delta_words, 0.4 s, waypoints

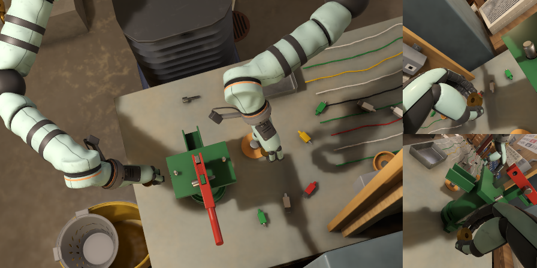R -236 1150 274, 0 100 0, 100 0 3, 22, tips 13 22 105, 20 56 105, 6 57 105. L 44 1135 335, 0 100 -1, -61 0 79, 21, tips 13 -23 104, 20 -56 105, 5 -56 105. Base. Camera 1303, -9 94 32, 100 9 0

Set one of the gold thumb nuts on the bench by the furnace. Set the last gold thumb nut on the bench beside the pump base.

R right 42 down 87 near 47 cw 27 close 16t500508498i499497499m499496499 L right 59 down 97 away 19 cw 7 close 15t501488497i499506499m500507498 B500500500
